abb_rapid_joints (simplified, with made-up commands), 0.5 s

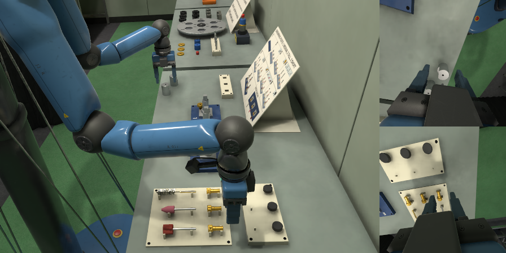R joints 30 10 93 0 -104 -15, 443 -426 118, 0 0 -100, -26 -97 0, 36. L joints 24 4 96 0 -100 -125, 431 368 89, 0 -1 -100, -98 19 0, 64. Torso joints 837. Base. Camera 257 -886 707, 17 80 -57, 97 -24 -5
T_ROB_R: MoveAbsJ [30.3,10.5,93.4,0.3,-103.8,-15.4], v10, fine, tool0;
T_ROB_R: g_MoveTo 36.0;
T_ROB_L: MoveAbsJ [23.7,4.3,96.0,0.3,-100.5,-124.7], v10, fine, tool0;
T_ROB_L: g_MoveTo 64.5;
Set_torso [836.8];
Set_base [0.0,0.0,0.0];

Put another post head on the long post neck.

T_ROB_L: MoveAbsJ [27.6,5.9,90.7,-0.2,-96.8,-130.1], v80, fine, tool0;
